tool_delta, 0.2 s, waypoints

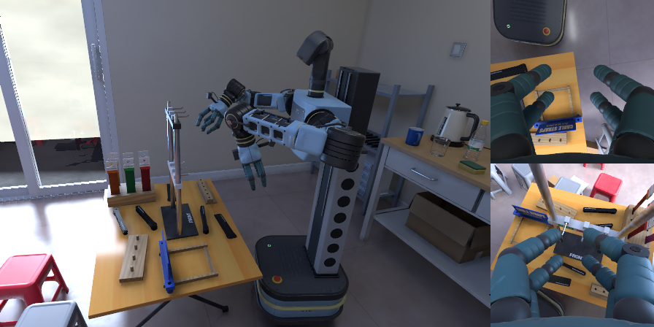R -154 378 1213, -57 70 -43, -61 0 79, 23, tips 18 -20 131, 19 20 131, -19 19 131, -19 -19 131. L 63 433 853, 30 95 6, 19 0 -98, 46, tips 19 31 131, 19 -31 131, -19 -31 131, -19 31 131. Base. Camera 1303, 3 40 91, 100 -6 0

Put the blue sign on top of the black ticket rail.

R500500500500500500501i500500500m500500500r500501499 L500500500500500500501t500500500i500500500m500499500r500500500 B500500498
